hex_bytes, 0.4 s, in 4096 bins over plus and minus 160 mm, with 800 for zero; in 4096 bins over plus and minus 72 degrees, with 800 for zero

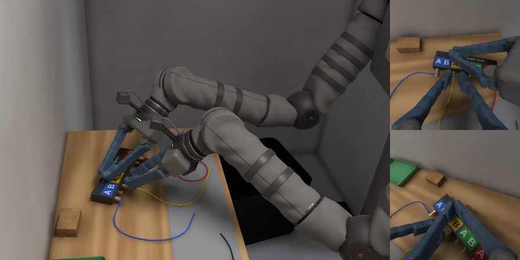R -158 678 817, -57 66 -50, -66 -1 75, 0. L -94 681 807, -71 68 17, 23 0 97, 14. Camera 721, 3 56 83, 100 -6 0

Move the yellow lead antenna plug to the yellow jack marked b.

7FB7FD80A8018007FFFFF7EC7FE82B8018007FFE31
